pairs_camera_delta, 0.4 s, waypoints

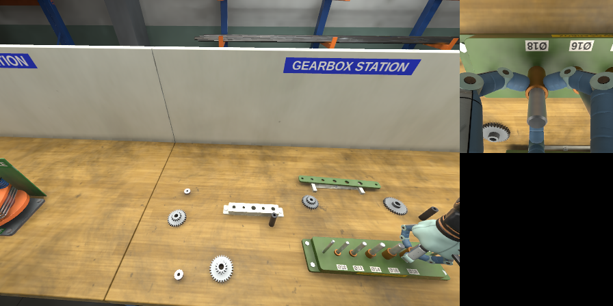R 543 303 541, 0 75 66, -84 -36 41, 20, tips 0 -17 131, 16 9 131, -16 10 131. Base. Camera 646, 0 -75 -66

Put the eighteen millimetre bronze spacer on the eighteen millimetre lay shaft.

position x=+0 y=+0 z=+0 grip=+7 thumb thumb_x=+0 thumb_y=-5 thumb_z=+0 index index_x=+3 index_y=+2 index_z=+0 middle middle_x=-4 middle_y=+2 middle_z=+0 | base forward=+0 left=+0 turn_left=+0.0
